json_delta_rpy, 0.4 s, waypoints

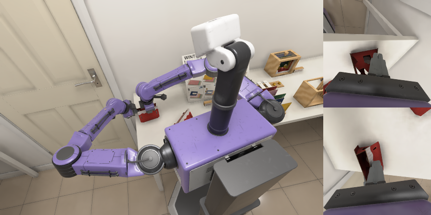R 445 158 91, 24 -2 -97, -97 6 -24, 0. L 515 230 52, 36 -46 -81, 90 -6 44, 1. Base. Camera -210 245 829, 65 -16 -74, -35 -93 -11

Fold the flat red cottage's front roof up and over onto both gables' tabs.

{"right": {"position": {"x": 26.8, "y": -1.2, "z": -6.2}, "rotation": {"roll": 0.3, "pitch": 3.3, "yaw": 0.0}}, "left": {"position": {"x": -0.3, "y": -0.3, "z": -2.2}, "rotation": {"roll": 0.1, "pitch": 0.1, "yaw": -0.2}, "grip": 0.00}}
